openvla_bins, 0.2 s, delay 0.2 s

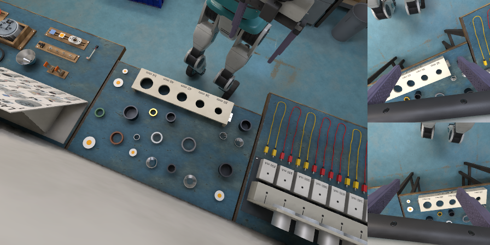R -15 -455 498, -4 28 96, 78 60 -15, 128. L 205 -231 536, -4 28 96, 78 60 -15, 128. Base. Camera 720, 4 -28 -96

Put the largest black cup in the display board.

128 128 128 128 128 128 255 128 128 128 128 128 128 255 167 128 138
